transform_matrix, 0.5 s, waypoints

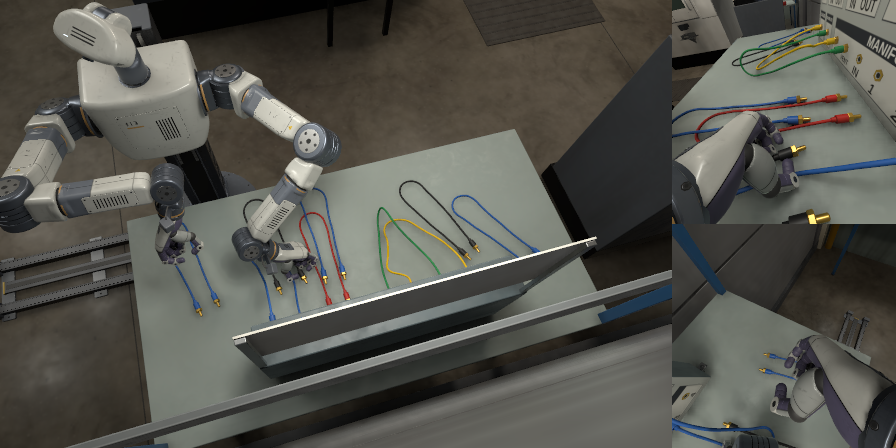R 517 35 214, 39 43 -81, 13 -90 -41, 14, tips 17 27 106, 18 68 108, 6 44 75, -10 40 66, -21 39 60. L 565 301 -3, 44 12 -89, 29 -96 1, 15, tips 19 -26 106, 17 -68 108, 6 -43 74, -10 -40 66, -21 -39 59. Base. Camera 980 251 1350, -37 13 -92, 27 96 2
right matrix: 0.909 0.135 0.395 0.517 -0.050 -0.904 0.425 0.035 0.414 -0.406 -0.815 0.214; gripper: 0.014; thumb: 0.017 0.027 0.106; index: 0.018 0.068 0.108; middle: 0.006 0.044 0.075; ring: -0.010 0.040 0.066; little: -0.021 0.039 0.060
left matrix: 0.854 0.286 0.435 0.565 0.258 -0.958 0.124 0.301 0.453 0.006 -0.892 -0.003; gripper: 0.015; thumb: 0.019 -0.026 0.106; index: 0.017 -0.068 0.108; middle: 0.006 -0.043 0.074; ring: -0.010 -0.040 0.066; little: -0.021 -0.039 0.059
base: 0.000 0.000 0.000

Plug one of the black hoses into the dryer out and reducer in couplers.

right index: 0.017 0.068 0.109; middle: 0.005 0.044 0.074; little: -0.021 0.039 0.059
left matrix: 0.856 0.285 0.432 0.564 0.255 -0.959 0.126 0.301 0.451 0.002 -0.893 -0.005; gripper: 0.005; thumb: 0.017 -0.031 0.106; index: 0.018 -0.059 0.108; little: -0.021 -0.040 0.059
